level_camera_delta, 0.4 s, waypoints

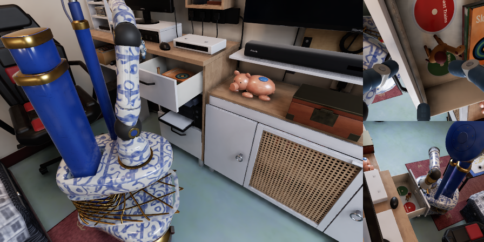R -231 319 998, 26 97 -4, 96 -25 12, 68, tips 0 -42 147, 36 21 147, -36 21 146. Camera 1200, -3 60 80, 100 5 0

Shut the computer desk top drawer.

R408511477497449497501t500500500i500500500m500500500
